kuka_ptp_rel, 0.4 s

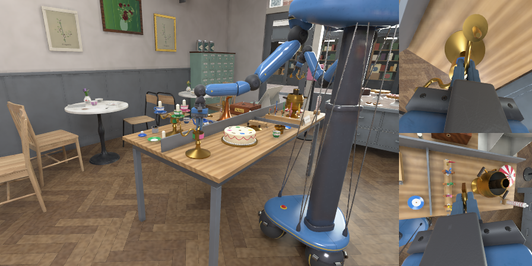R joints -10 35 105 0 -108 -46, 661 -114 442, 52 9 -85, 72 -58 38, 11. L joints 93 38 50 -1 -87 -111, 46 789 157, -2 2 -100, -30 -95 -2, 11. Torso joints 785. Base. Camera -1256 945 555, 94 -11 -31, -12 -99 1

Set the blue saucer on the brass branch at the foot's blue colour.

R: PTP_REL {A1 0.02, A2 -0.07, A3 0.24, A4 0.02, A5 -0.12, A6 -0.01}
R: GRIP(0.0)
L: PTP_REL {A1 0.08, A2 -0.26, A3 0.29, A4 -0.18, A5 0.17, A6 0.01}
L: GRIP(27.5)
